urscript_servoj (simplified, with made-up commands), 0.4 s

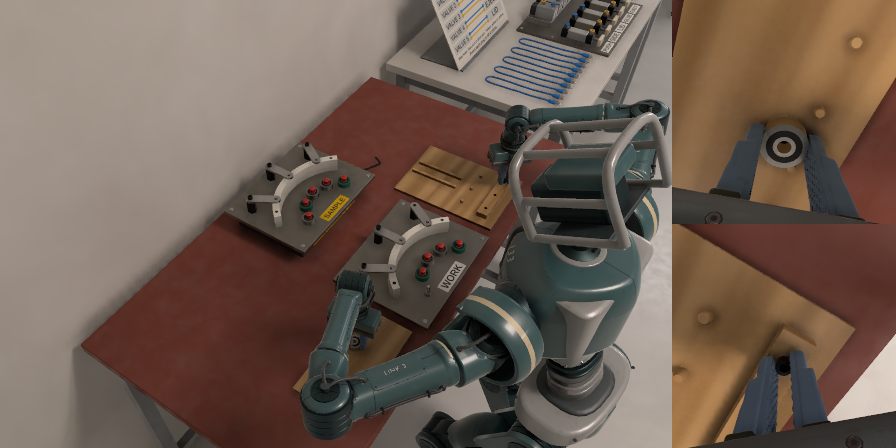R joints 113 75 -122 110 -88 79 -112, 400 -383 29, 0 0 -100, -58 -82 0, 12. L joints 102 73 -113 131 -95 79 -11, 331 285 15, 0 0 -100, 93 37 0, 33. Torso joints 381. Base. Camera -215 813 1239, 51 -45 -74, -69 -72 -3
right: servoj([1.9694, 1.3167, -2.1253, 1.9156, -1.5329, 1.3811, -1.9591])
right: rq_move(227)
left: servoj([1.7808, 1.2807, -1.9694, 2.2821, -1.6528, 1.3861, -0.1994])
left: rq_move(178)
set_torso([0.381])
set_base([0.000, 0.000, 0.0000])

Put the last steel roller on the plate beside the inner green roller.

right: servoj([1.9697, 1.3180, -2.1253, 1.9163, -1.5333, 1.3812, -1.9594])
right: rq_move(255)
left: servoj([1.8034, 1.2852, -1.9473, 2.2912, -1.6216, 1.4163, -0.1986])
left: rq_move(255)
set_base([0.000, 0.000, 0.0001])
